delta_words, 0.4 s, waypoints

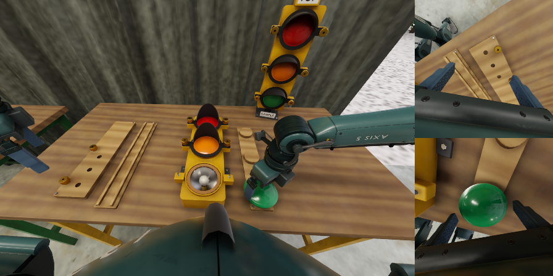R 170 398 205, 0 100 -1, 87 1 49, 110. L -431 276 229, 1 100 0, -71 1 71, 110. Base. Head 3 44. Camera 1307, 0 69 72, 100 0 0

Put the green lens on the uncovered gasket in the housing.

R down 23 near 3 L left 1 tipaway 0 B500500500 E500500
